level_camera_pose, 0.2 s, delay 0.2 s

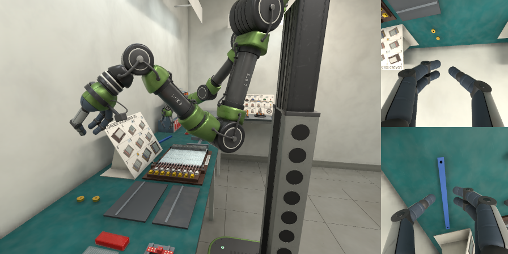R -189 376 1553, 0 100 0, 91 0 -41, 34, tips 0 -26 145, 12 24 147, -12 25 147. L -283 135 532, -52 78 35, -48 7 -87, 15, tips 0 17 145, 12 -16 146, -12 -16 146. Base. Camera 481, 0 24 97, 100 0 0
R453594638500600500591500459034t500500500i500500500m500500500 L429534383448578535452507413015t500500500i500500500m500500500 B500500500

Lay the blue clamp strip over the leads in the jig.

R453603638500600500591500459034 L429543383448578535452507413016
